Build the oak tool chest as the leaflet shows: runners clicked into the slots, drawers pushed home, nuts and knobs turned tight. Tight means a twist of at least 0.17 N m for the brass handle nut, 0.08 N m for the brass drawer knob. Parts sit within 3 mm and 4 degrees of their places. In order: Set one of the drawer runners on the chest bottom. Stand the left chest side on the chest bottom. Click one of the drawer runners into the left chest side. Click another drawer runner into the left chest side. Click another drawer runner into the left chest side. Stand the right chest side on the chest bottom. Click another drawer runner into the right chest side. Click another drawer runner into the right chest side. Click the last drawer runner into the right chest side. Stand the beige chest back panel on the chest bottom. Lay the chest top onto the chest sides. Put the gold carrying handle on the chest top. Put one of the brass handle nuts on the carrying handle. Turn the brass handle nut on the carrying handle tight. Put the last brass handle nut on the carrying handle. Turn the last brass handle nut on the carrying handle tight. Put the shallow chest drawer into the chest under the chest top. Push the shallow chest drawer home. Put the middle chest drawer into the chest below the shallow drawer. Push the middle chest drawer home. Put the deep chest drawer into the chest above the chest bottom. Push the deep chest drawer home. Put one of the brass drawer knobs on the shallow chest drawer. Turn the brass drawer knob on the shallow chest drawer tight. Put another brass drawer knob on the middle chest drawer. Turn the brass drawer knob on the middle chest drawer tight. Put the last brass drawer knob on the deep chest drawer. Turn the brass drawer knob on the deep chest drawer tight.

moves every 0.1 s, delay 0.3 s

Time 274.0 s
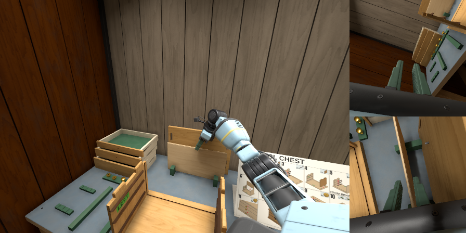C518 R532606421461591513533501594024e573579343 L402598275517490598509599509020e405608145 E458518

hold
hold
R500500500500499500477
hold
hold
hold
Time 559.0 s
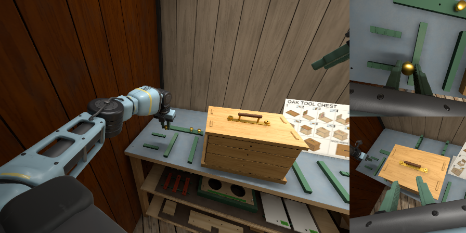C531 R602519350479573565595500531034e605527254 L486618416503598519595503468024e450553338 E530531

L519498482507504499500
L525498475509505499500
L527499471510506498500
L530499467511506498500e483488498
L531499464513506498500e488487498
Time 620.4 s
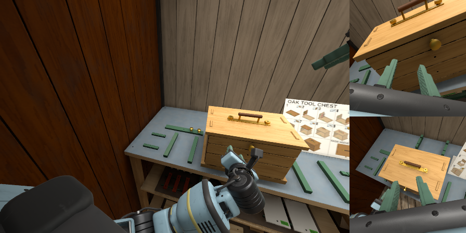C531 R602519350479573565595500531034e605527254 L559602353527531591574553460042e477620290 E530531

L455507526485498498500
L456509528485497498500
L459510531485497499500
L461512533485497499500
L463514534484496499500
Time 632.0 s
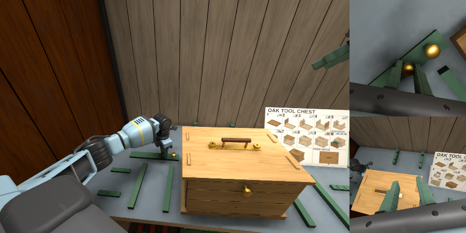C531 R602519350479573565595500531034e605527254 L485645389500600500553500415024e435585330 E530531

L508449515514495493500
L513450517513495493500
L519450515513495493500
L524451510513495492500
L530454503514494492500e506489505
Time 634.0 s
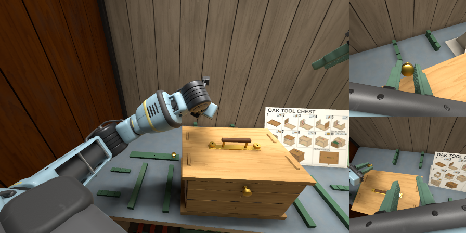C531 R602519350479573565595500531034e605527254 L532573382528563572583522449024e449573335 E530531

B485491509
B473483516
B463477522
B455473526
B450470529
L500500500 B448467531
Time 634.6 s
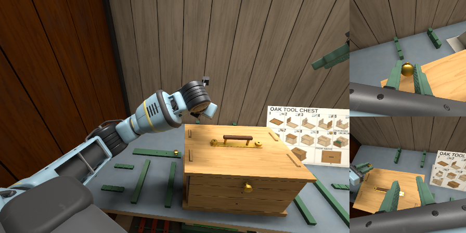C531 R602520350479573565595500531034e605526252 L532574382528564572583522448024e449573333 E530531

B447467532
B449468530
B454471527
B461476524
B469482519
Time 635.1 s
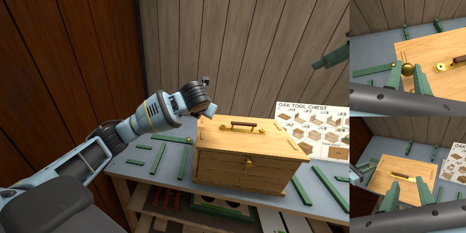C531 R602519350479573565595500531034e605527254 L532573383528563572583522449024e449573335 E530531

B479488513
B490494506
hold
hold
hold
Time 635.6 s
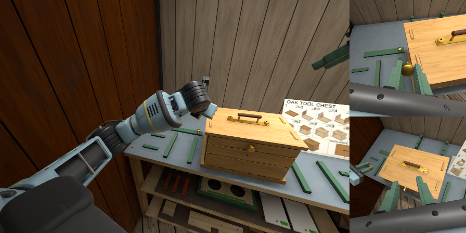C531 R602519350479573565595500531034e605527255 L532573383528563572583522449024e449573336 E530531

hold
hold
hold
hold
L508506494502498497500
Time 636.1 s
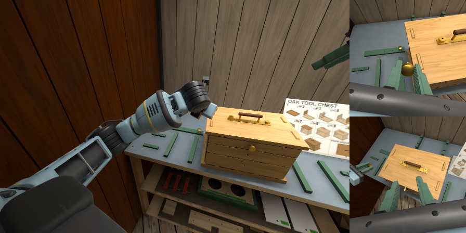C531 R602519350479573565595500531034e605527254 L532573383528564572583522449024e449573335 E530531

L516511485504495493500
L523513475506493491500
L527514469507493489500
L528515467507493489500
L527515466507493489500e525519487
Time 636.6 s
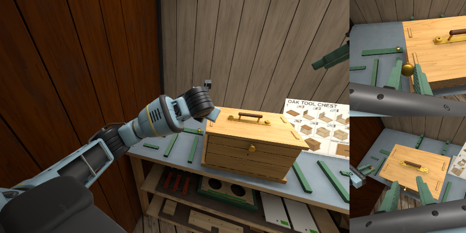C531 R602519350479573565595500531034e605527254 L535575380528560575586519452024e451576334 E530531

L526516465507494489500e525518486
L526518465506495489500e525519484
R500500500 L526521466506496489500e524520481
L525523468506496490500e524520479
L524526470506496490500e523520478
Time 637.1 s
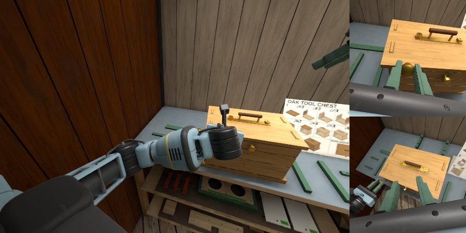C531 R602519350479573565595500531034e605527254 L550584362528543586594507466024e464587328 E530531

L524529472506496489500e521520476
L524531476506496488500e520518475
L524533480506496488500e519516474
L523534487507497487500e518515474
L523531496508497486500e517511476
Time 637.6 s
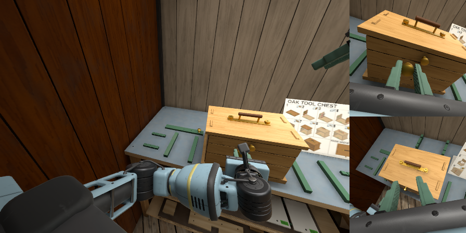C531 R602519350479573565595500531034e605527254 L564597345528526592596491473024e477598316 E530531

L520525510507498487500e516505483
L517517522506499488500e514499490
L512507528504499492500e511494497
L508502526
L504500516
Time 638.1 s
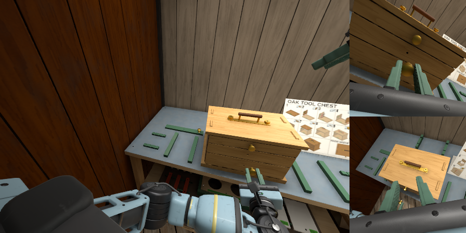C531 R602519350479573565595500531034e605527254 L577614341526506596593472477024e487605303 E530531

hold
L500499501
hold
hold
hold
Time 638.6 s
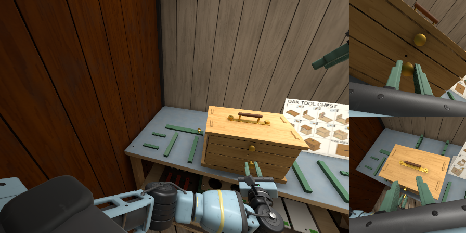C531 R602519350479573565595500531034e605526254 L581616350526500597591466476024e491603302 E530531

L500500507501500500500
L501499514501499501500
L502499516501499501500
L503500514
L501501509
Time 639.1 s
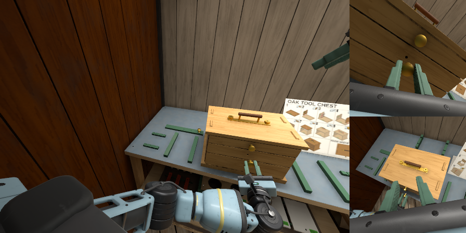C531 R602519350479573565595500531034e605527254 L580616353525500597591466476024e491602303 E530531

hold
hold
hold
L501500501
L502501502
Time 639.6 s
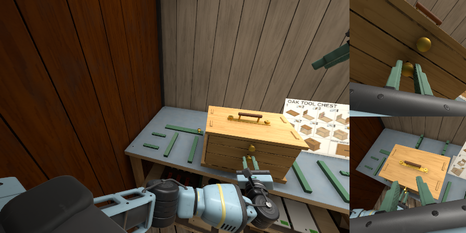C531 R602519350479573565595500531034e605527254 L581615358525499597591467476024e492601303 E530531

L502500503
L501500504
L501500504
L501500504
L502499504
L500500500
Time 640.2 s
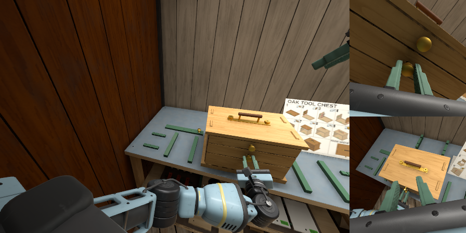C531 R602519350479573565595500531034e605527254 L582616359525499597591467476024e493600303 E530531

hold
hold
L500499500
hold
hold
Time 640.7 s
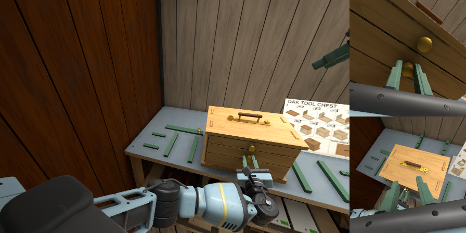C531 R602519350479573565595500531034e605526254 L582616359525500597591467477024e493600303 E530531

hold
L501501501
L502501501
hold
L502500501
hold
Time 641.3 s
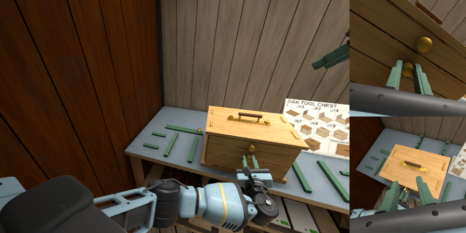C531 R602519350479573565595500531034e605527254 L582616360525499597591467477024e493600303 E530531

L501499501
L501498501
hold
L500498502
L499498502
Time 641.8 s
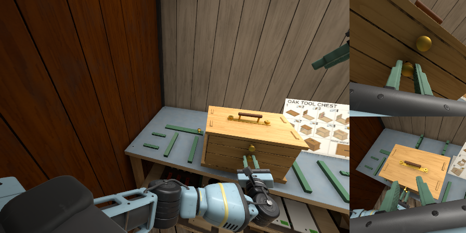C531 R602519350479573565595500531034e605527254 L582616359525500597592467477024e494600302 E530531

hold
L498498502
L498499502
L498500502
L498501502
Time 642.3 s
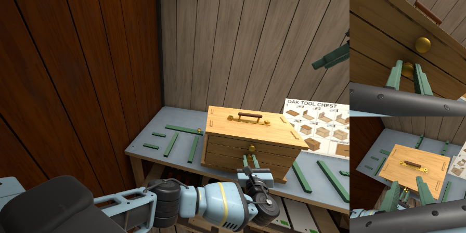C531 R602519350479573565595500531034e605526254 L582615360525500597591467476024e493600303 E530531

L498502502
L498502502
L499502501
L500503501
L501504501
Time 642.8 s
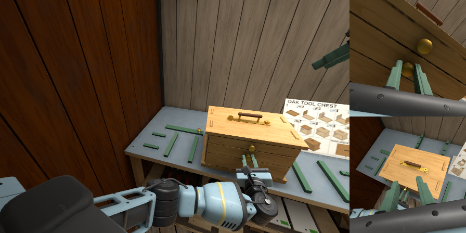C531 R602519350479573565595500531034e605527254 L582615360525499597591467477023e493600303 E530531

L500500500
hold
hold
hold
hold
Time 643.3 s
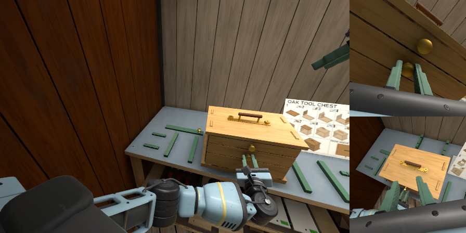C531 R602519350479573565595500531034e605527254 L581615360525499597591467477023e493600303 E530531

L500500500501500504500
L500500501505500517500
L500501501508500531500
L500501502510500537500
L500501501510500538500
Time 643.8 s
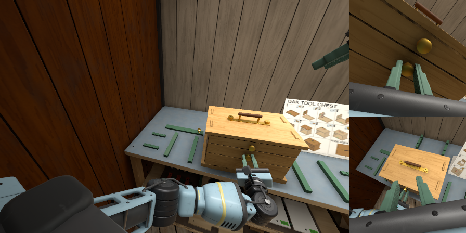C531 R602519350479573565595500531034e605527254 L581615360525499597593473476023e493600303 E530531

L500501501510500538500
L499501501510500538500
L499500501510500538500
L499500502511500538500
L499500502511500537500
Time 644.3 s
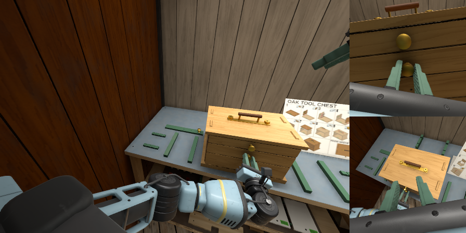C531 R602519350479573565595500531034e605527254 L582615360525499597588543478023e493597305 E530531

L500500502510499538500
L500499501510499538500
L499499501511500537500
L500499502511500537500
L500499501511500538500
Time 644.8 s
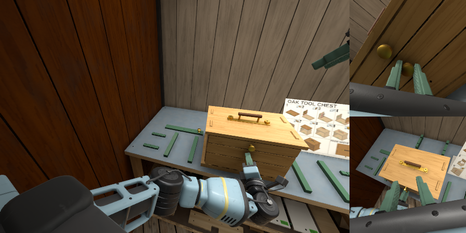C531 R602519350479573565595500531034e605527254 L582615360525500597537593491023e495593307 E530531

L500499501511500538500
L500499501511500537500
L500499501511500538500
L500499501511500538500
L500498501510500538500
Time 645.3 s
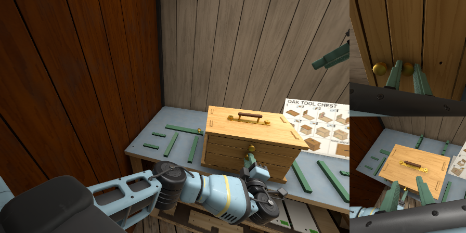C531 R602519350479573565595500531034e605526254 L582615360525500597467594508023e496589309 E530531

L500499500510500538500
L501499500511500537500
L501500500511500537500
L501499500510500538500
L501499500510500538500
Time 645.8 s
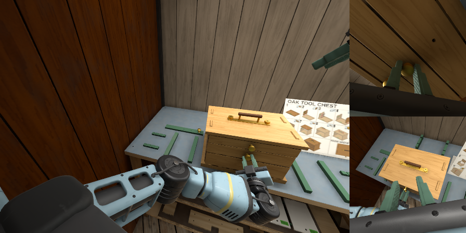C531 R602519350479573565595500531034e605526254 L582616360524501597414546521023e498585310 E530531

L501499500511501538500
L501500500511501538500
L502500500510501537500
L502500500510501537500
L501500499510501538500
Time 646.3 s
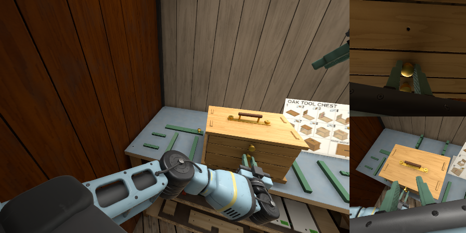C531 R602519350479573565595500531034e605526254 L581616361523500597406474522023e500581311 E530531

L502501499510500538500
L502501499510500536500
L502501500506501523500
L502501500502501509500
hold
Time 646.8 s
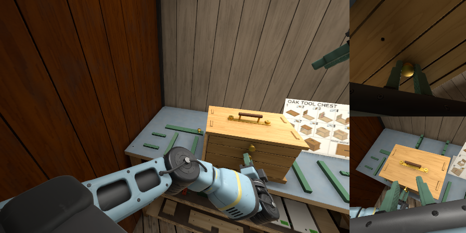C531 R602519350479573565595500531034e605527254 L581615361523499597447416511023e503576310 E530531

hold
L500500500500500500500
hold
hold
hold
L501500500500500499519
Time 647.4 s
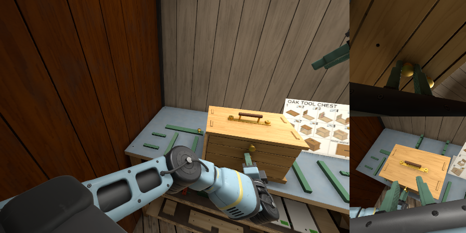C531 R602519350479573565595500531034e605527254 L581615361523498597460409508023e504575310 E530531

hold
hold
hold
L500501500497501493500
L501501500491502472500
